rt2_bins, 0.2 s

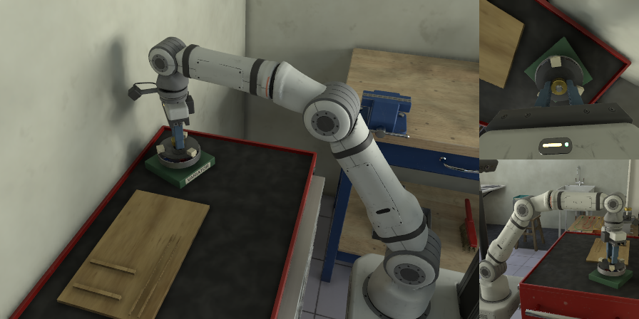R 658 -81 87, 0 0 -100, 56 -83 0, 30. Base. Camera 272 709 708, 21 -75 -62, -96 -28 0

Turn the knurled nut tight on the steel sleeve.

0 128 128 128 128 128 45 199 128 128 128
